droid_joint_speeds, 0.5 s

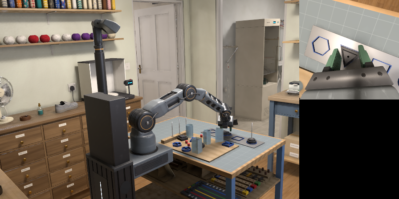R joints 11 63 61 41 34 111, 738 -68 54, 51 27 -82, 46 -89 0, 49. Torso joints 555. Base. Camera -852 -1131 695, 64 74 -22, 75 -66 -6

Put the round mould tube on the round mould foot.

[-0.10, -0.57, 0.81, 0.40, -0.10, -0.56, 0.39, 0.000, 0.000, 0.000, 0.000]
